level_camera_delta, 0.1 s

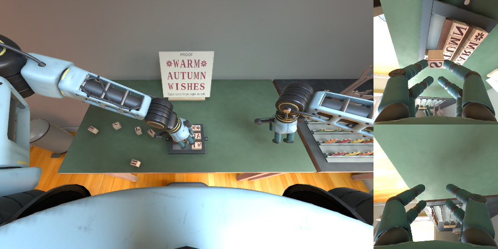R 380 468 223, 39 92 -4, 12 -1 99, 39, tips 18 -27 131, 19 27 131, -19 28 131, -19 -27 131. L 7 486 216, 38 92 9, -23 0 97, 25, tips 18 21 131, 19 -21 131, -19 -12 129, -19 12 128. Base. Head 0 60. Camera 587, 0 87 50, 100 0 0

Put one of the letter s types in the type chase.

R500500500500500500501t500500500i500501500m500500500r500500500 L518513484500525499485t500494498i500509497m500500500 B500500500 E501500
